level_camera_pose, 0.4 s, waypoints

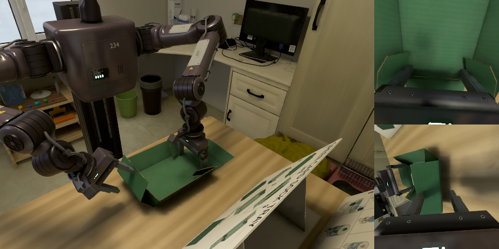R -169 511 470, 51 75 42, -58 66 -47, 60. L 33 581 628, 0 100 0, -63 0 78, 110. Base. Camera 1395, 2 56 83, 100 -3 0
R458628367551575542442566453060 L508645407500600500437500578110 B500500500

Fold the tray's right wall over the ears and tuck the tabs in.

R466631374553573542443568453060 L508648407500600500437500578110
